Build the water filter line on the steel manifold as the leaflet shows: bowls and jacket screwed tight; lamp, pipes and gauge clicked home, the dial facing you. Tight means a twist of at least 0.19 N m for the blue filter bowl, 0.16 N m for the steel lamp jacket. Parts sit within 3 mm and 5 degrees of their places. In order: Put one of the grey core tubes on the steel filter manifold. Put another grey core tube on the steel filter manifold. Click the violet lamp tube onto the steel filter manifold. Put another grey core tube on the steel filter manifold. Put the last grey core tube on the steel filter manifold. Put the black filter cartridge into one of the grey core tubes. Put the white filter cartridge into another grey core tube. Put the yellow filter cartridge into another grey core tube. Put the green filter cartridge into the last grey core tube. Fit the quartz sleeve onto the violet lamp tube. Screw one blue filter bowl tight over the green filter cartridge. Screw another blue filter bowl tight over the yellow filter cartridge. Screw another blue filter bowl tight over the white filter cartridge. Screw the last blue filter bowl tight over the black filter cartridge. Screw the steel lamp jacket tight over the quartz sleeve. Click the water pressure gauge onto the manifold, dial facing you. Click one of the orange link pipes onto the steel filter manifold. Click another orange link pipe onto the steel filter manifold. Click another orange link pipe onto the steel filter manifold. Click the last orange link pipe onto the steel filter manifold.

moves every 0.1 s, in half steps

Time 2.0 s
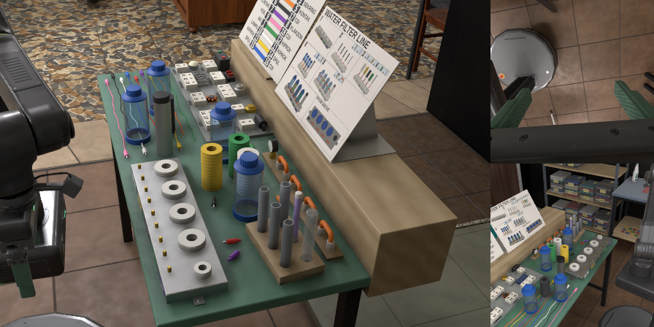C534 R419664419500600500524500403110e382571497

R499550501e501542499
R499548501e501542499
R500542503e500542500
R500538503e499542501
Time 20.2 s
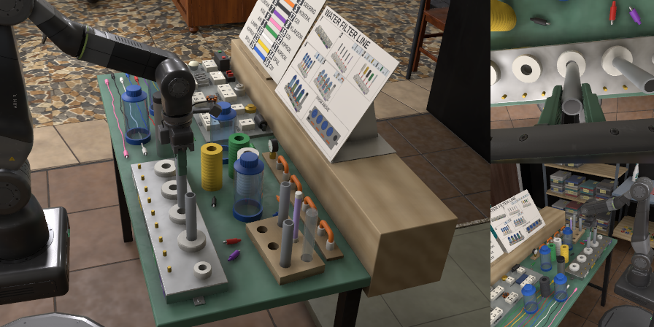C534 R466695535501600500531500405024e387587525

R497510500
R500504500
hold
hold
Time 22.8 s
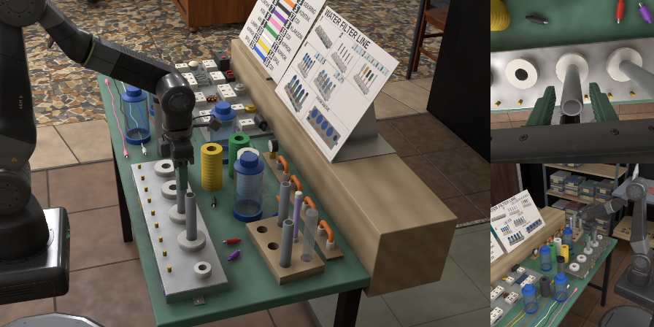C534 R466703535501600501531501405044e392588527

hold
hold
R499484499
R499468499
R499456499
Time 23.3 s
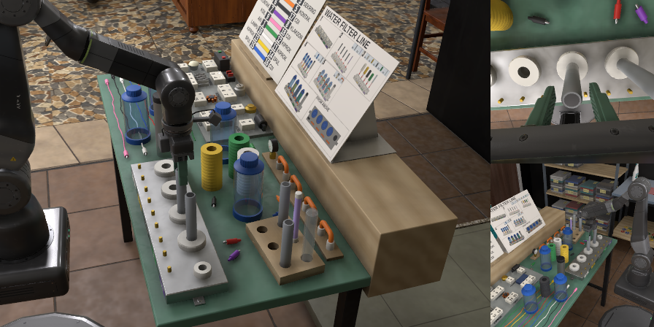C534 R466699535501600501531501405044e390588526

R500450500500500500494
R509454498
R522464494
R545476487
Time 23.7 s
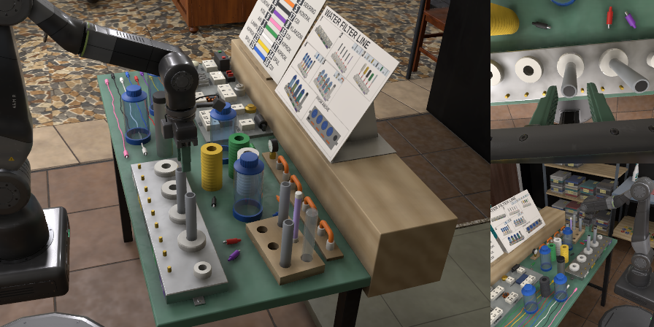C534 R469690534501600501531501405038e387587525

R566486480
R585492474
R598492471
R602492469
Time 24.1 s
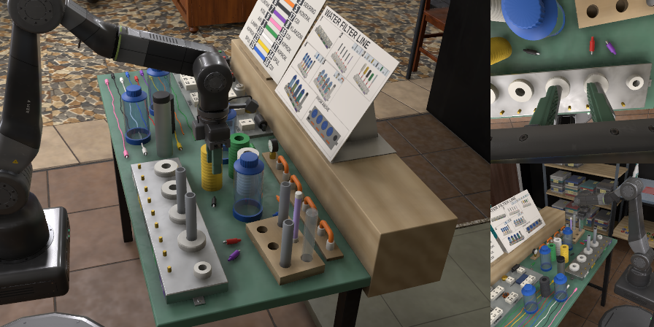C534 R489687528500600501531501405038e402591526

R602492469
R602492469
R600492471
R598492471497500500500
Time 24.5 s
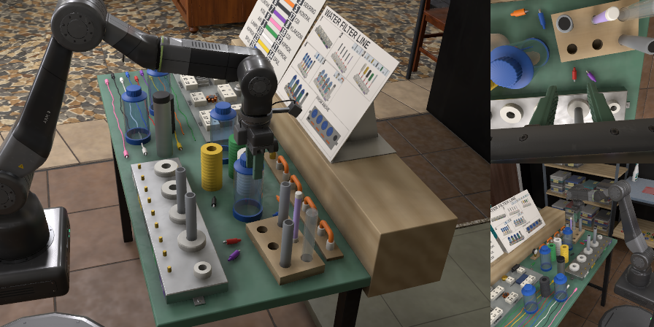C534 R512686522500600501531501405038e421600526

R592492473
R580494476
R569496478
R556502484
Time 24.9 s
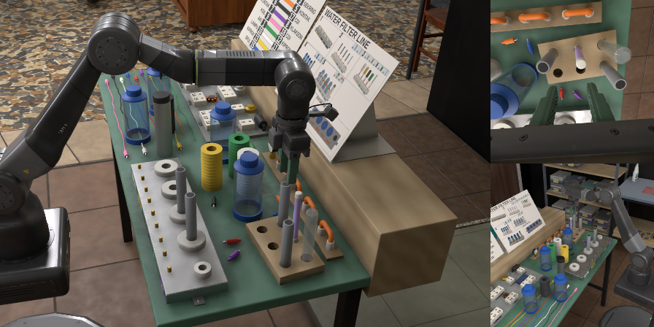C534 R530685517500600500531500405038e437611525

R543508488
R526512493
R513514496
hold
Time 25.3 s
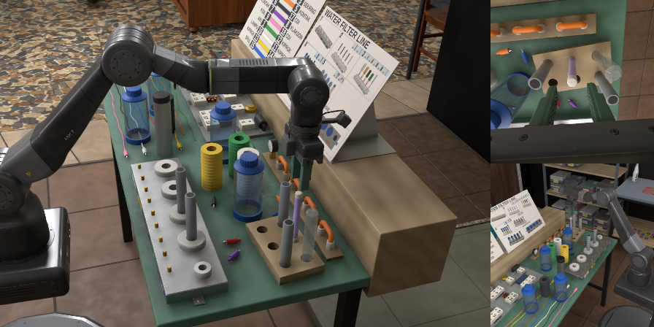C534 R535688515500600500531500405038e443617524

R500502500
hold
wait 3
R496496501
hold
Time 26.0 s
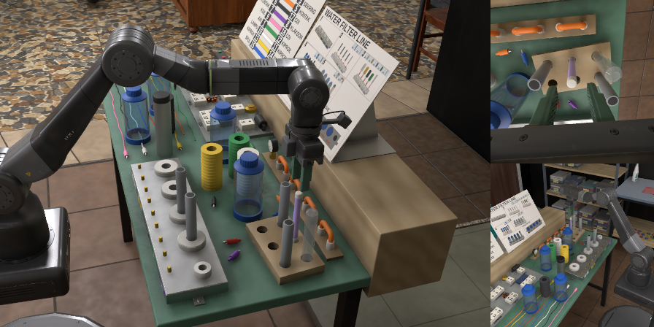C534 R535688515500600500531500405038e443617524

hold
hold
R499510501501500501500
R499524501
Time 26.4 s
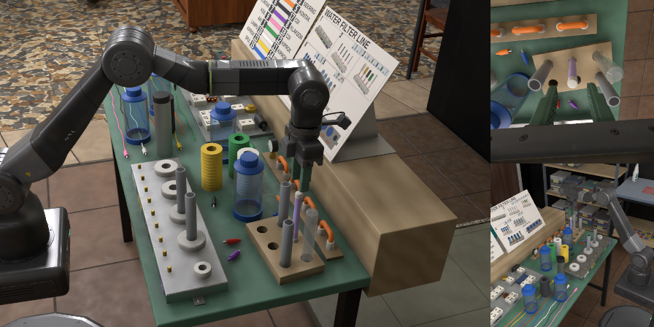C534 R535690515500600501531501405038e444617524

R497536500
R496542501
R497542500
R499536501
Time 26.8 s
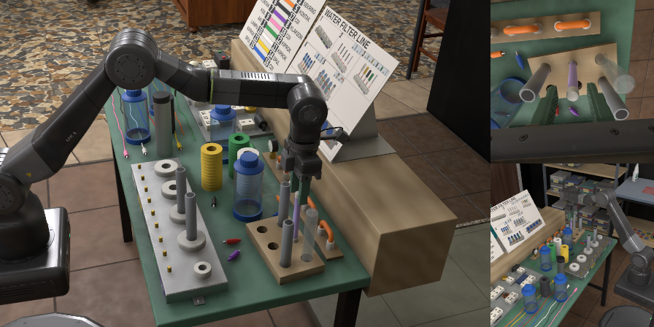C534 R535699515499600501531501405038e445619524

R499526501
R497518500
hold
hold
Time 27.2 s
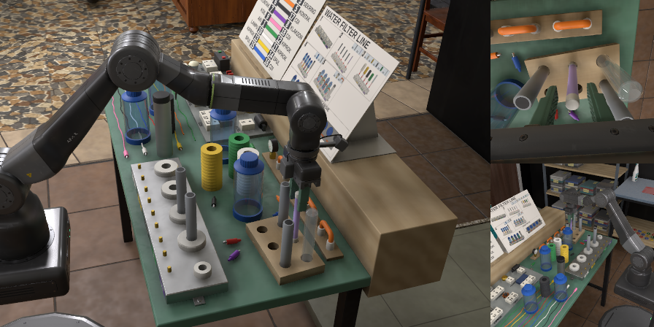C534 R535702515500600501531501405038e446620524

R499498501501500499473
hold
hold
hold
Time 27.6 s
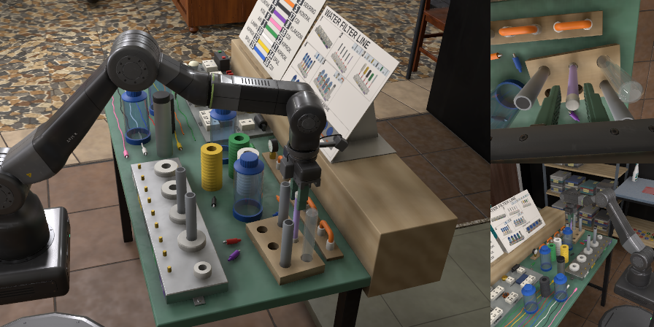C534 R535702515500600501531501405019e446619524

R497498500
hold
hold
R497498500500500500495
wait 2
R499484501500500500504
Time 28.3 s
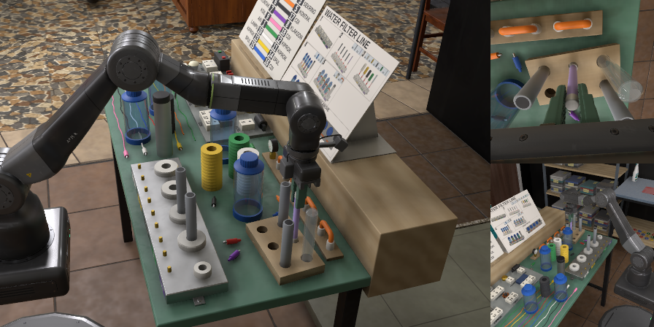C534 R535702515500600501531501405015e446619524

R497468500
R494454500
R490448495
R476452489
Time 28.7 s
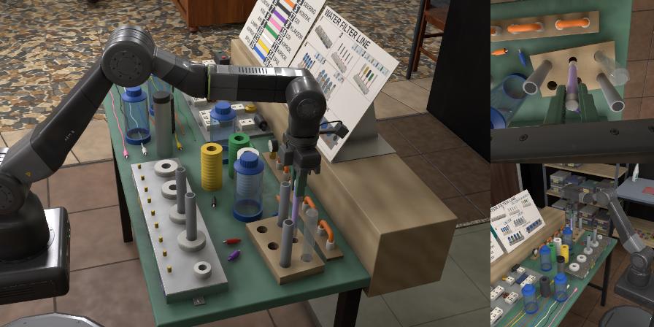C534 R534692515500600501531501405015e443617524

R461460478
R446470471
R435478464
R421486458
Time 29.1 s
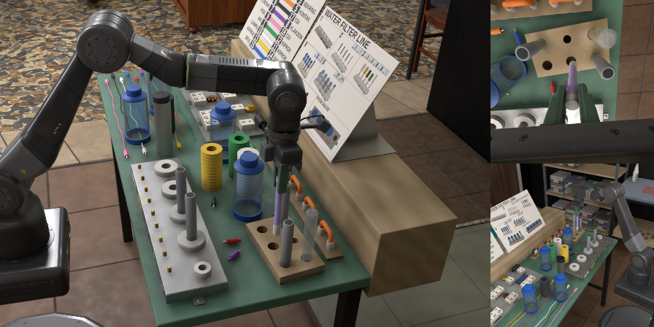C534 R521687508500600502531501405015e434608521

R412494453
R406496450
R406496450
R409496453
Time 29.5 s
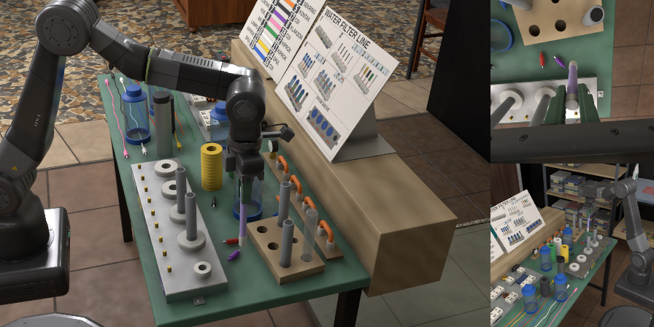C534 R501686496500600502531501405015e418598516

R414496453
R425498460
R435500467
R446506473
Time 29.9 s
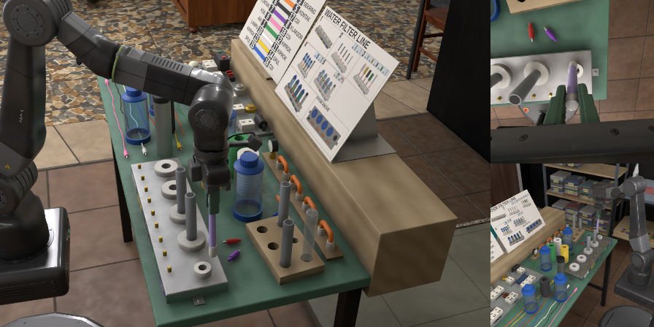C534 R486686488500600502531501405015e406592514

R460512480
R478518488
R490518495
hold
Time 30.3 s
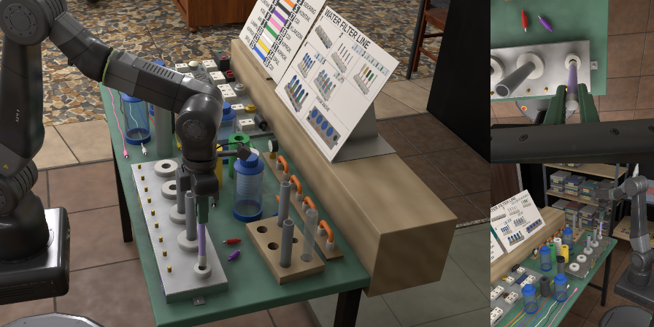C534 R482690485500600501531501405015e403591513

hold
R496498501
hold
R499500501500502500490
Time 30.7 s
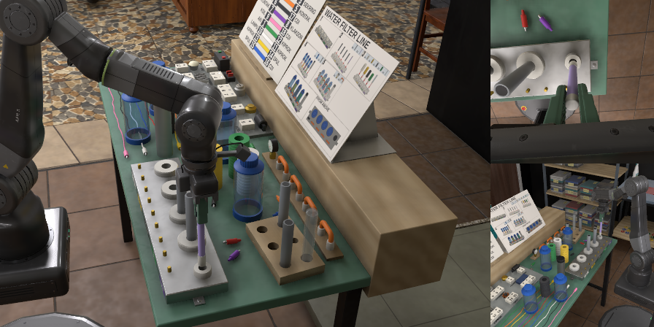C534 R482690485500600501531501405015e403591513

R499506501
R497512503
R497514503
R499514501
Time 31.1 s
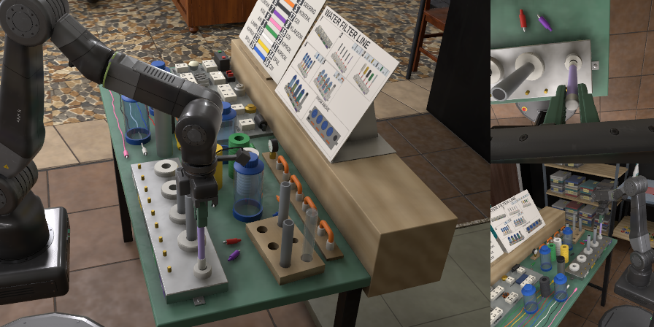C534 R482693486500600501530501405015e404592513

R500516500
R499518501
R499518501
R499516501
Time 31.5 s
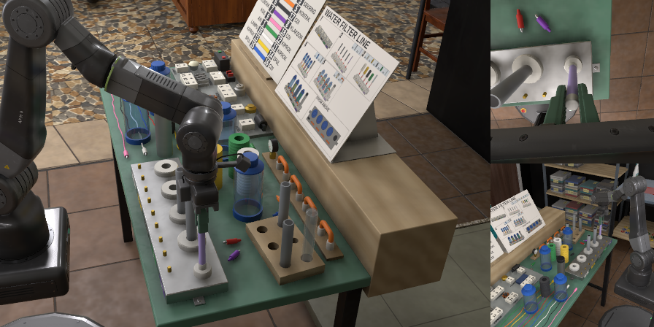C534 R482697485500600501530501405015e406592512

R497516500
R497522500
hold
hold
R497512503
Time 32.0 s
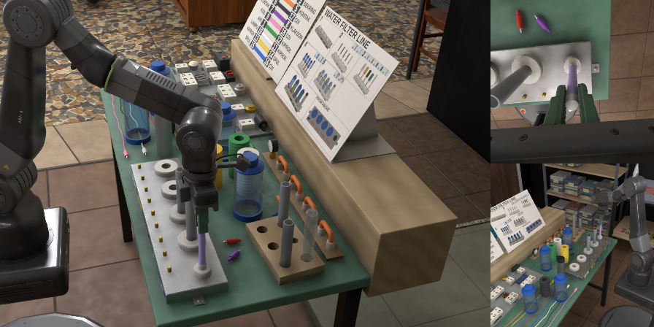C534 R482697485500600501530501405014e406592512

R497502503
R497498503
R497494500
hold
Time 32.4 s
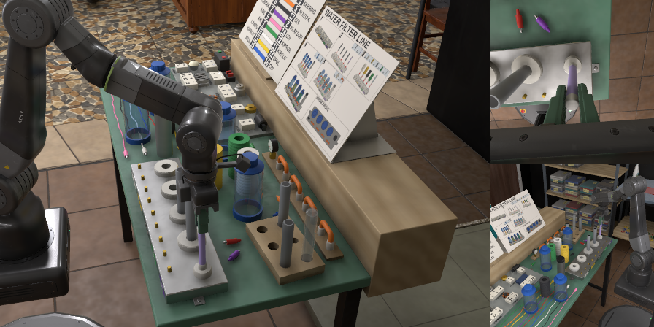C534 R482697485500600501530501405014e406592512

hold
R497494503501500501523
hold
hold
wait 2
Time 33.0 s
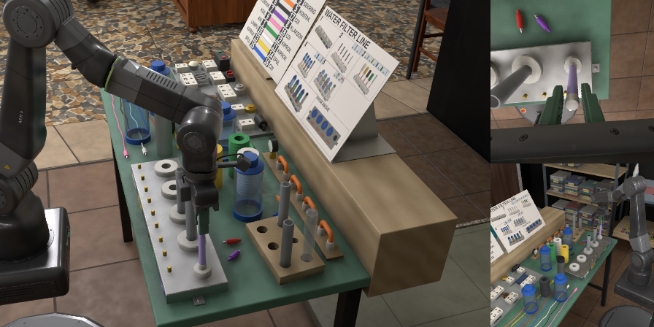C534 R482696486500600501530501405034e406592512

hold
R497500500
hold
hold
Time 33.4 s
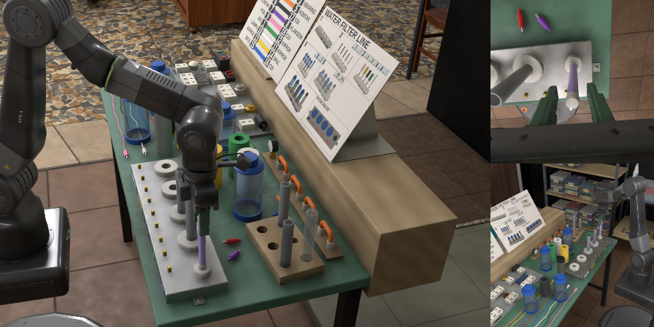C534 R482696486499600502530502405037e406592512

R499484501
R499468501
R497456500
R500452500500500500506
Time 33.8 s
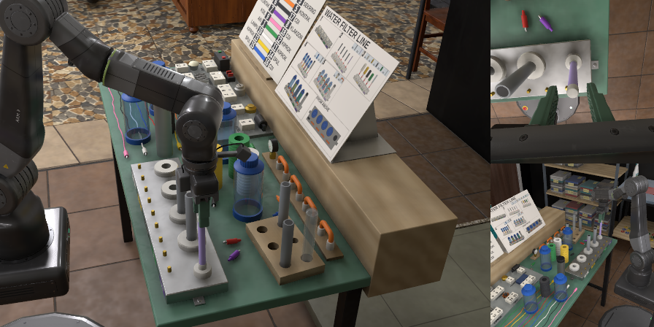C534 R482689485499600502530502405037e404591513

R510460502
R524474505
R545488511500498500500
R566500516
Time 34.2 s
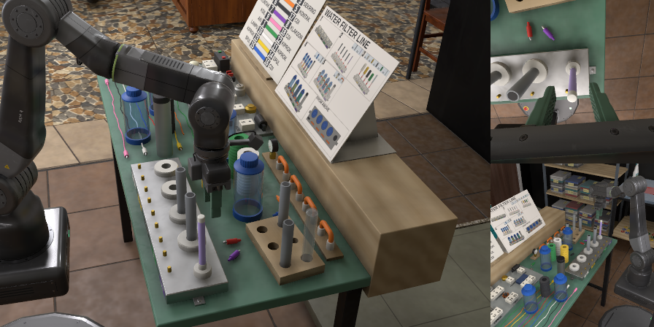C534 R489684487499600502531502405043e406592513

R585508520499500499500
R598512519
R598512519
R595512519
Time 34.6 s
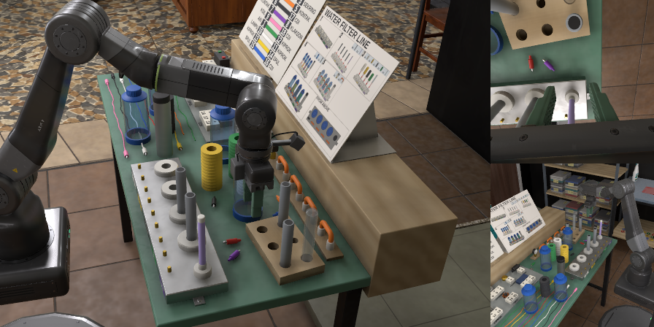C534 R511687491499600501531501405043e423601514

R583510517500498497500
R570510515
R555512513
R542518510
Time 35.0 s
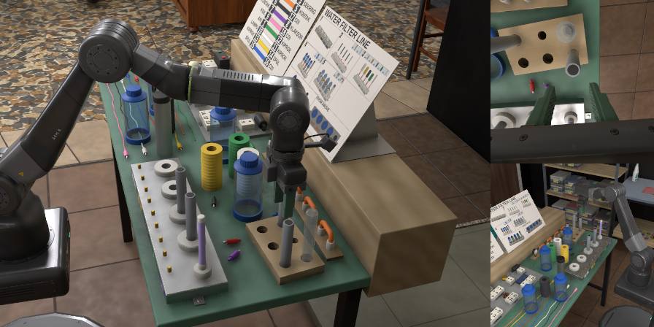C534 R526690494500600501532501405043e436610514

R525518507499500499500
R511516503
R501508501
R499502501
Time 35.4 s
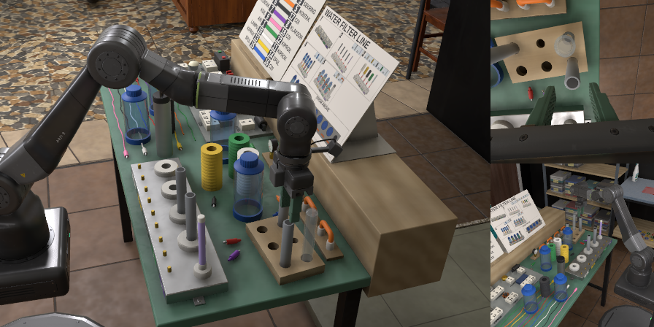C534 R528693495501600501532500405043e440613515

hold
hold
R499512501
R497524500
R497538500
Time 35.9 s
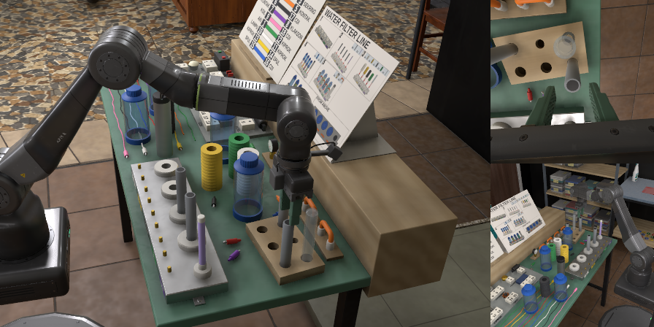C534 R528696495501600501532500405043e441614515

R499546501
R499544501
R499536501
R497526500
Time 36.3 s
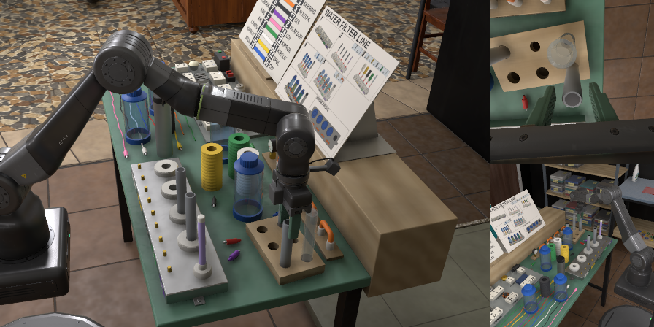C534 R529706495501600501532500405043e443616515

R497518500
hold
hold
R499498501500500500477
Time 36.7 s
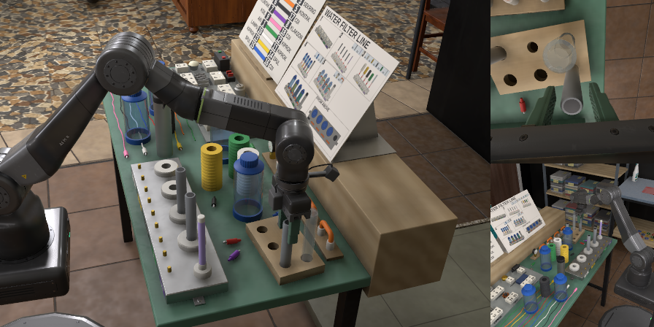C534 R529708495501600501532500405043e443617515

hold
hold
hold
hold
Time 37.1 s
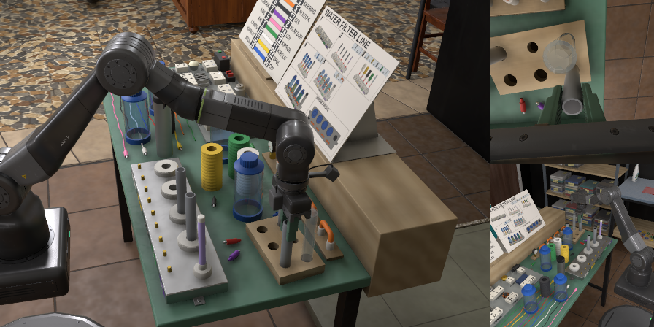C534 R529708495500600501532500405024e444617515

hold
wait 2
R497484503500500500505
R497468503
R494456503
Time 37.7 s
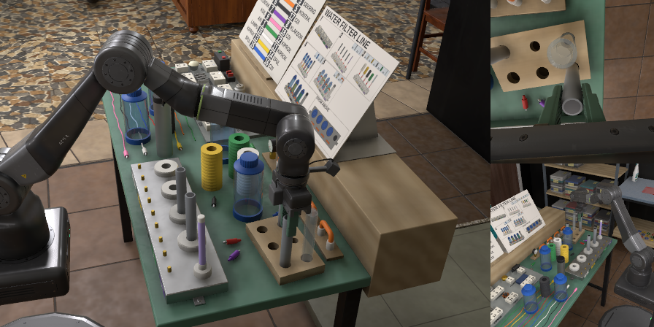C534 R528704495500600501532500405024e443616515

R490450507
R479452519
R467458530
R454468542
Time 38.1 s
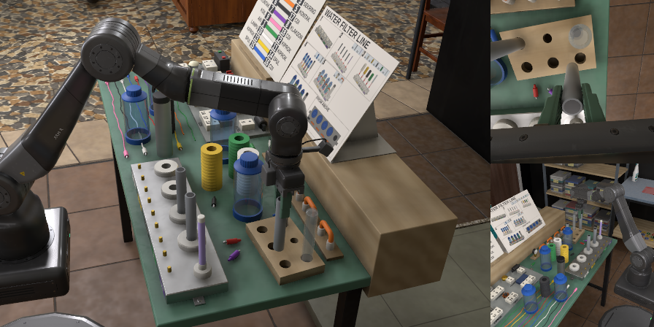C534 R523695500501600501532500405024e437611517

R444478551
R433488561
R426494567
R422496571
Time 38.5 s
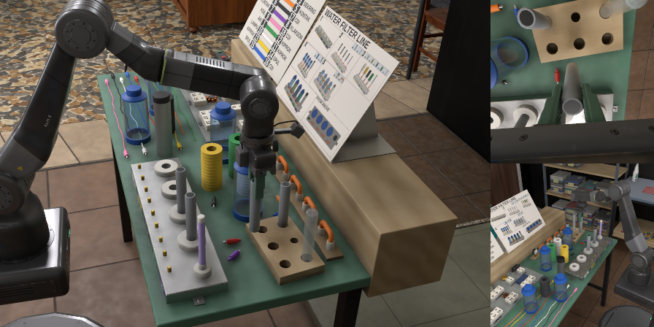C534 R508692513501600500532500405024e424601522

R422496571
R422498571
R420498573
R420498573
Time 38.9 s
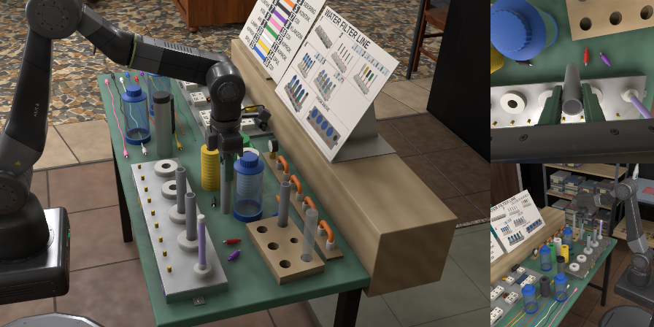C534 R491692529501600500532500405024e409594527

R420496570
R422496571
R422498571
R423498567
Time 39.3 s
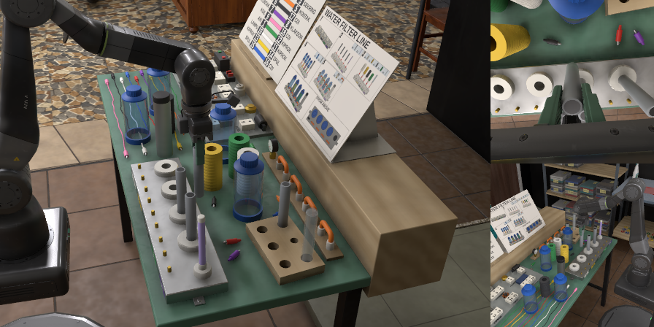C534 R474692545501600500532500405024e395589529

R429498562
R438498557
R447500548
R457506539
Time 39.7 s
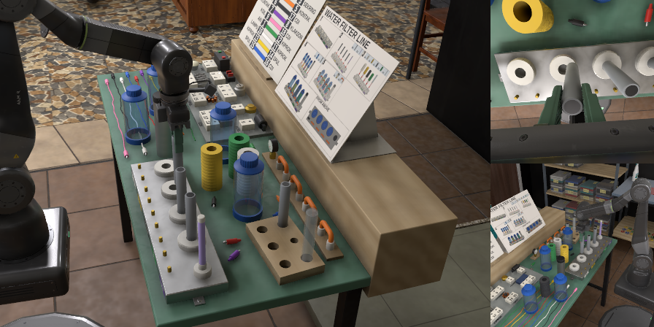C534 R461692556501600500532500405024e386587529

R468514527
R482518516
R493518507
R499510501
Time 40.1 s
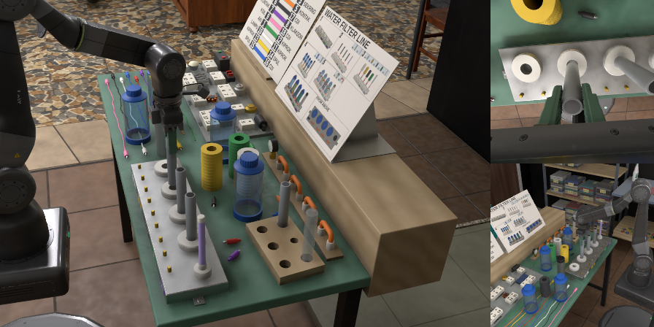C534 R457696559500600500532500405024e385587530

R499502499
hold
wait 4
R501500499
hold
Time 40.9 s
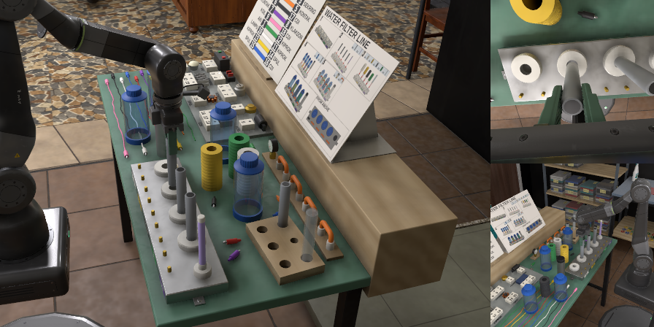C534 R458696559500600501532500405024e385587531

R499500499
R499500499
hold
R500502500
R499508501
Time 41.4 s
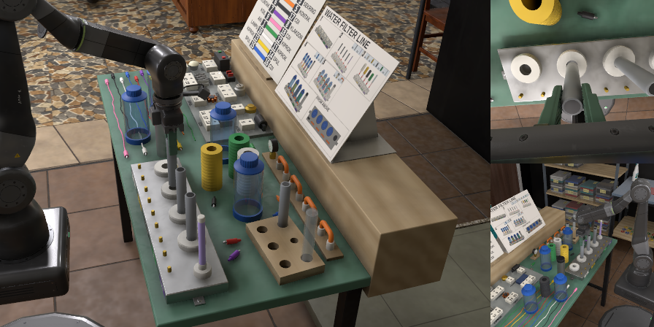C534 R458697559500600501532500405024e385587531

R499514501
R499516499
R499514499
R499514499
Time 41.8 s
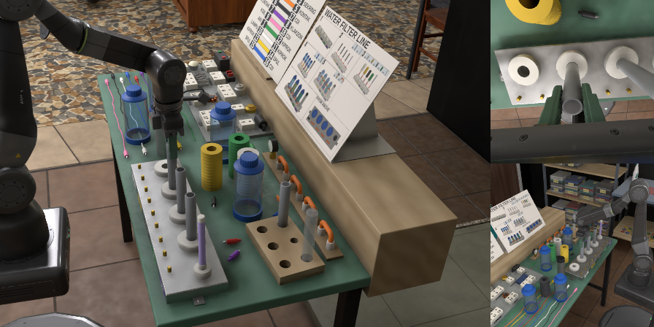C534 R458700559500600501532500405024e387588532

R499514499
R500514500
R500510500
hold
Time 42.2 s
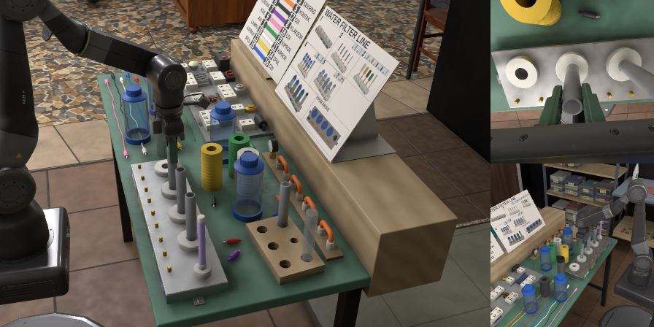C534 R458703559500600501532500405024e389588533

R499502499
hold
hold
R499502499500500500520
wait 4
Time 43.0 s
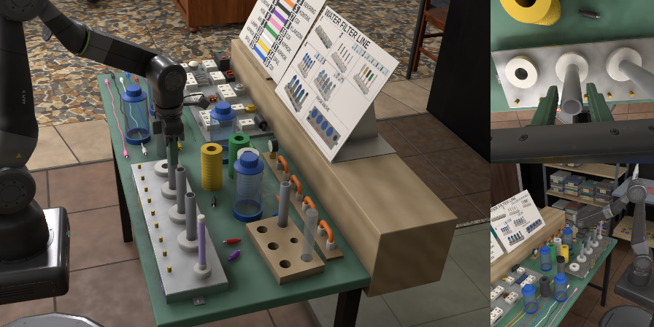C534 R458703559500600501532500405044e389588533

hold
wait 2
R499486499
R499470499
R499458499
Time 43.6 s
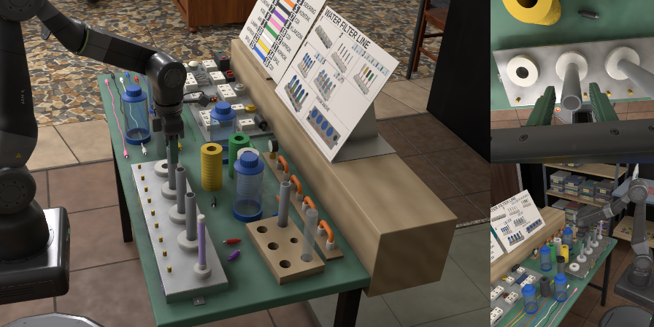C534 R458700559500600501532500405044e387588532

R500452500
R506454497
R515464492
R532476485
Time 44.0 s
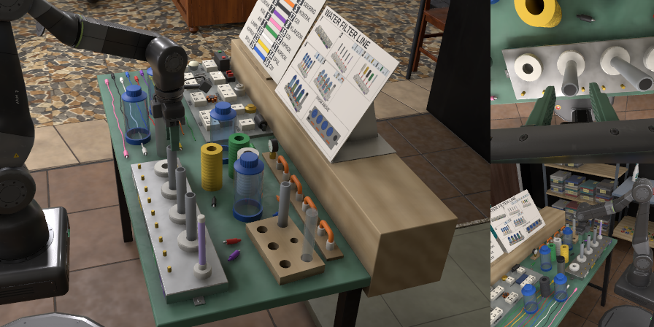C534 R459691559501600501532500405044e384587529

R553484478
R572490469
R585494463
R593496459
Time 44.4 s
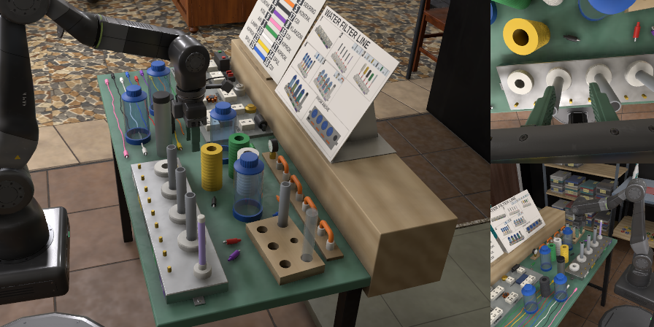C534 R474688553500600501532501405044e394589531

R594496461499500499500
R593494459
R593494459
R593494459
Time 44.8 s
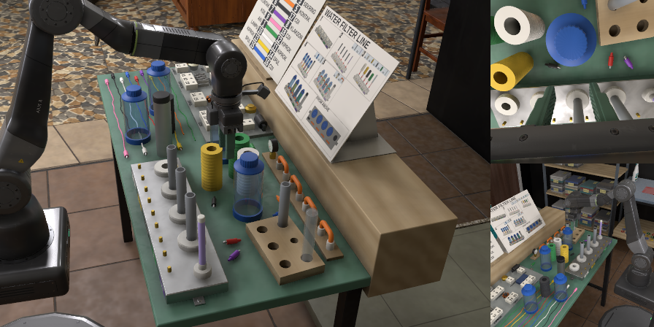C534 R495687544500600500532500405044e410595532

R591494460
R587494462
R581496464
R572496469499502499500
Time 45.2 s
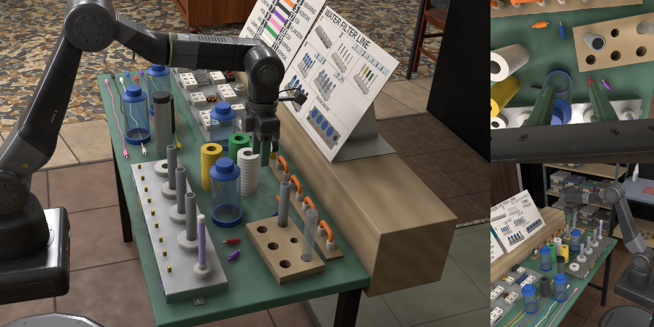C534 R515686536500600500532500405044e426603532

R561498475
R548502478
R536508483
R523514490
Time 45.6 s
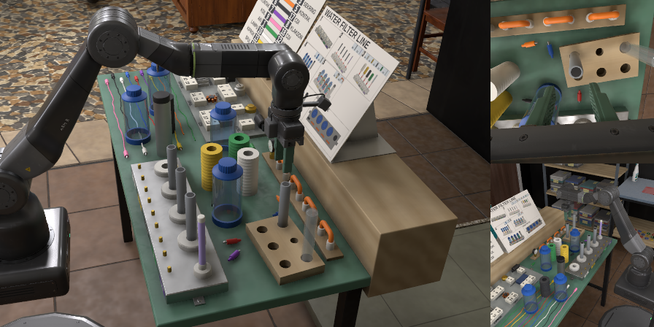C534 R527687531500600500531500405044e436611531

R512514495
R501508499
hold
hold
